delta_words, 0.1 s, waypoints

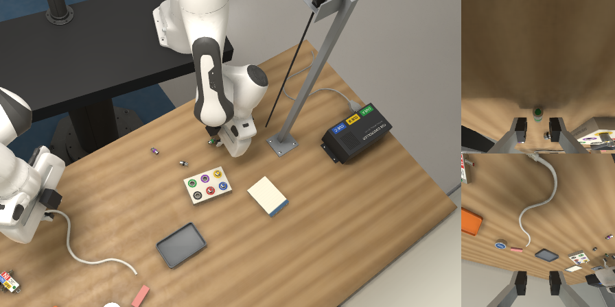R -276 1062 344, 36 93 -9, 25 0 97, 27. L 117 1235 645, -29 94 -17, 51 0 -86, 27. Camera 1262, 12 90 43, 99 -13 0

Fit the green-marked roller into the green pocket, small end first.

R right 0 L down 12
